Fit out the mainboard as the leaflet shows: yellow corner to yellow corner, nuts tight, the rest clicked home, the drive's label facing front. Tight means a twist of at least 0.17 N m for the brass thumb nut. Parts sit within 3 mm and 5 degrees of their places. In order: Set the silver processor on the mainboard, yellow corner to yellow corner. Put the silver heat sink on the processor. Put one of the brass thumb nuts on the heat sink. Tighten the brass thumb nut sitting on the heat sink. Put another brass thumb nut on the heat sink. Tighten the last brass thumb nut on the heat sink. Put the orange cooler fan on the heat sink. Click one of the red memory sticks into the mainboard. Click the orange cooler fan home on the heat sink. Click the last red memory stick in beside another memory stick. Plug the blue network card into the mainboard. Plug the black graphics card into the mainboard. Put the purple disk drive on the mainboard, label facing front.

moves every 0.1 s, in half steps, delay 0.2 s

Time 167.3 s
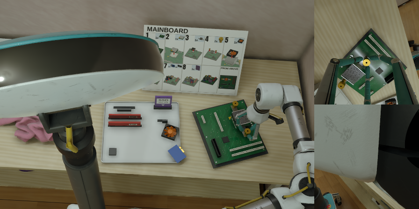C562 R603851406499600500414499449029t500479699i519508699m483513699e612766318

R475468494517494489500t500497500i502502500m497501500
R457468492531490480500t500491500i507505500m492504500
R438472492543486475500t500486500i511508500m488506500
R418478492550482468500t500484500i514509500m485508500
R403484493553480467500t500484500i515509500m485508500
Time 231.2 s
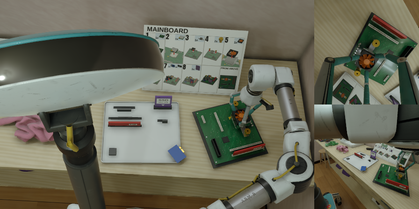C562 R598847422500600500404500472059t500467698i533518699m468518699e606764333

Rt500498500i501500500m499500500
Rt500498500i501501500m499501500
Rt500498500i502501500m498501500
Rt500492501i506504500m494504500
Rt500492501i504504500m495503500
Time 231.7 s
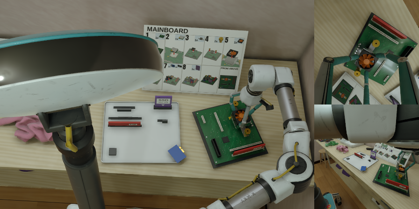C562 R598847422500600500404500472064t500464698i536519699m466519699e606764333

Ri502502500
Rm499501500
R497494497t500499500
R494488499502498498500i499500500
R486478497507496497500
R475470494513492495500
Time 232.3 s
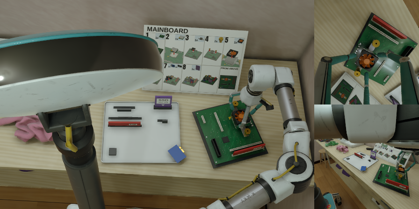C562 R598847422500600500404500472077t500456699i540522699m461522699e606764333

R453466491523486489500t500506500i495498500m505498500
R429470486535480483500t500511500i491495500m510495500
R405474485544474477500t500512500i490494500m510494500
R387480481551468473500t500512500i490494500m510494500
R375482482553464473500t500512500i490494500m510494500e518498449
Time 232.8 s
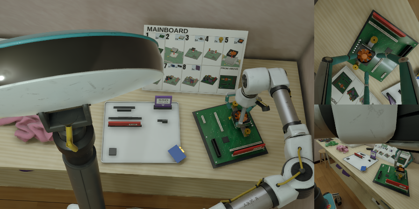C562 R592842422505599511406508466067t500461699i535520699m465520699e608762327

R365488482549462474500t500511500i490494500m510494500e509492471
R360492485540460478500t500504500i492495500m504498500
R356498486529458482500t500503500i496498500m504498500
R353500487520458484500m503498499
R353502487513456487500t500510498i491495497m512493497e475488556
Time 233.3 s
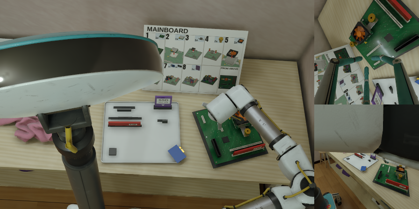C562 R572839421515589543418536455034t500478699i521512699m479512699e611761319

R353502489507456487500t500501500i499500500m501500500e466480568
R353504489503456488500t500506498i492495498m507496498e458478577
R354504492498456489500t500495501i504502502m495503502e451476581
R354504492494456492500t500497501e444480584
R354506494490456492500e437482586
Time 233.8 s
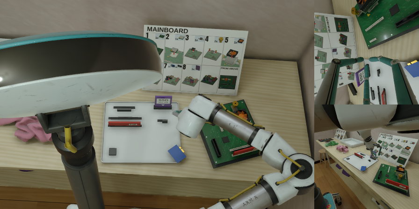C562 R543839420509581557439550439020t500483699i514508698m486508698e605757331

R354508494487456493500e431486587
R353510496483456492500e423486587
R355512498477458491500
R357516497472458490500
R363522500468460489500
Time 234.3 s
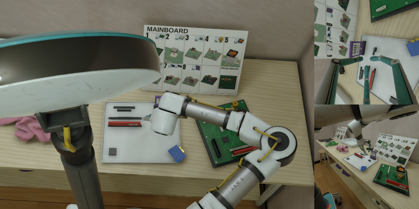C562 R513841419498584554463549421027t500480699i517510700m483510700e591753350

R377526499468462489500
R400528500473468492500
R425528497480476496500
R453524498488486497500e463518527
R474518498492492498500e478512516
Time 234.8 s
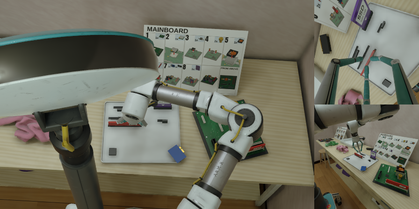C562 R486846418493594534491533406027t500480699i517510700m483510700e571754368

hold
hold
hold
hold
hold
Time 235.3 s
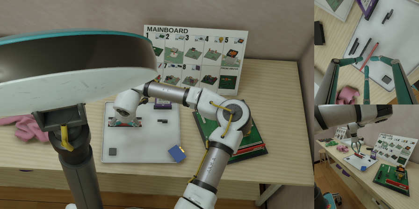C562 R479850418492596526500526403027t500480699i517510700m483510700e565756371

hold
R498500500
R500504500
hold
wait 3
R511494498506504501500t500494500i505503500m495503500
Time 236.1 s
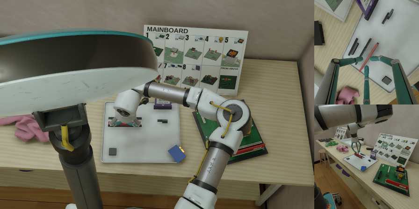C562 R479851418492596526500526403027t500480699i517510700m483510700e565757371

R528490496510510502500t500489500i510506500m490505500
R556482496520518504500t500484500i514508500m487508500
R579476493525526508500t500483500i515509500m485508500
R604470495531532509500t500484500i515509500m485509500
R618468494532538511500i510506500m490506500e601484416
R626468496530540511500t500495500
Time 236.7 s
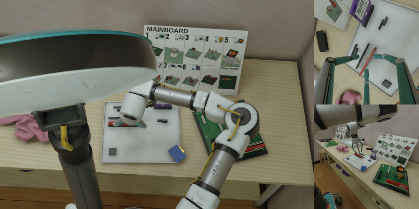C562 R486849418492594534491534406059t500463699i531518700m469518700e573755367

R630468496526542510500
R633472499521542509500e589506403
R635476500517542508500
R635478500513542507500
R635478500511542507500
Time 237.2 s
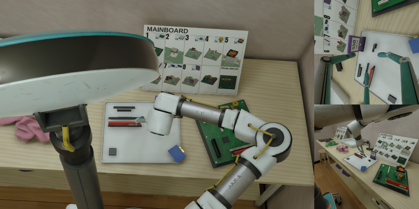C562 R512843419497584554464549421081t500453699i541524700m459524700e592753349

R635480502506542508500e560520405
R636480504504542509500e551518409
R636480504500544510500e544516414
R636482504495544511500e538520421
R638482506493544511500e533522427
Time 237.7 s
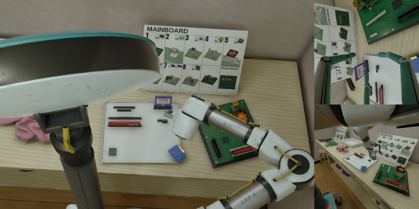C562 R540838420508581559441551438081t500453699i541524700m459524700e606757330

R638484506489542512500e527518436
R638486506484542517500
R638490508477542519500
R633496510473540521500
R625502510470538522500
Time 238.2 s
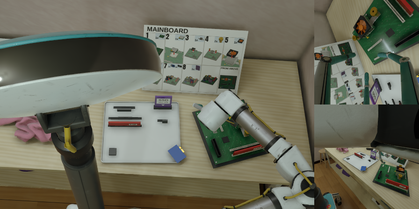C562 R569836421517585550421542456081t500453699i541524700m459524700e612760317

R605508509473532519500
R581514506477526513500
R552516504484518509500
R531514501
R515508499496506501500e498500508
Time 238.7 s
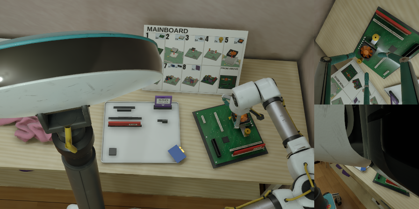C562 R593838422515595529407523471081t500453699i541524700m459524700e612762317

R504502499
hold
R496498499500500500500
hold
hold
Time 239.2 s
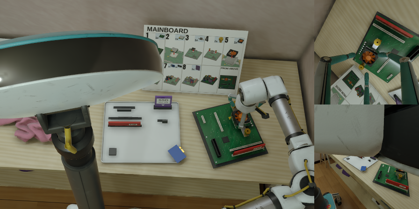C562 R597840422514596524405520475081t500453699i541524700m459524700e611762319

R498498498497490497500t500503500i497498500m503498500
R498498500493476496500t500507499i491495499m509495499
R500498500487456493500t500502500i497498500m503498500
R502498502483438492500t500498500i502501500m498501500
R502498500479422491500
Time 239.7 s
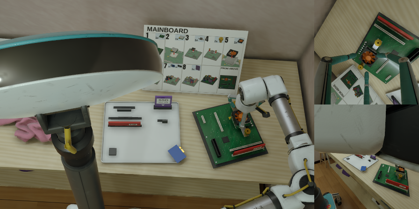C562 R597840422513596523408520468070t500458699i535521699m465521699e611762319

R502500502477414493500e490498524
R502500502477408493500
R502498502479406495500
R503498503480406498500
R502500502480406498500
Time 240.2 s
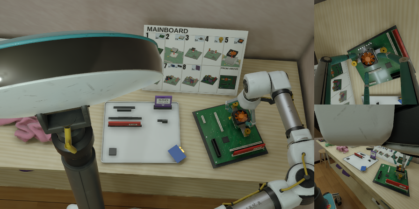C562 R598841422508599514439516422078t500454699i539523699m461523699e610762324

R502502502482406500500
R502502502483408502500
R502506502487418503500
R502514500489430504500
R500524500493450503500e491508521
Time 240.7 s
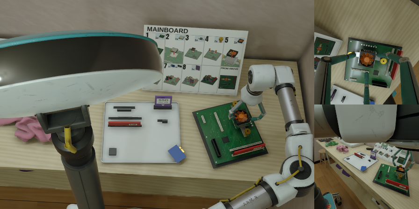C562 R598842422502600504499504400078t500454699i539523699m461523699e607763330

R498528498496470501500e495510513
R498526498498484500500
R498520498t500503500i498499500m502499500
Rt500505500i496497500m504497500
hold
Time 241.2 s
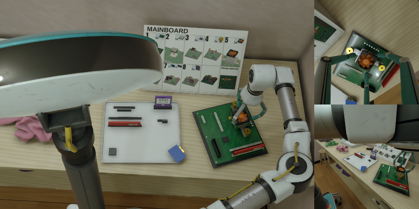C562 R598847422500600500527500404078t500454699i539523699m461523699e606764333

R496500499t500505500i496498500m504498500
Rt500505500i496498500m504498500
Rt500505500i496498500m504498500
Rt500505500i499500500m501500500
Rt500505500i500501500m500501500
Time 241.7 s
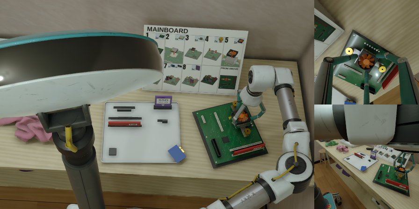C562 R598848422500600500528500404066t500462699i535520699m465520699e606765333

Rt500501500i498499500m502499500
Rt500506499i488493498m512493498
Rt500513497i478487495m521487495
Rt500519495i473485493m527485493
Rm526487493
hold
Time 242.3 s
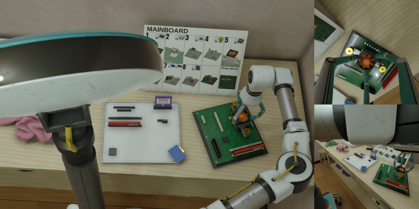C562 R598848422500600500528500404060t500466699i533518699m467518699e606765333

Rm526487493
Rt500516496
Ri474487493
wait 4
R499496496
hold
Ri473488493m527488493
hold
hold
hold
R499500496
hold
R499502496
R499504496
hold
